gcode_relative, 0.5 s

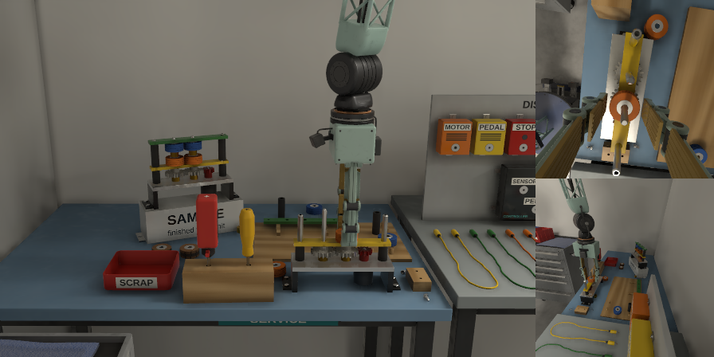R 681 128 103, 0 0 -100, 87 -49 0, 61. Camera -236 840 563, 84 -47 -29, -49 -87 0

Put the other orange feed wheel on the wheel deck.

G91 G1 X7.1 Y6.2 Z87.4 A-0.1 B0.1 C-3.0 S60.7
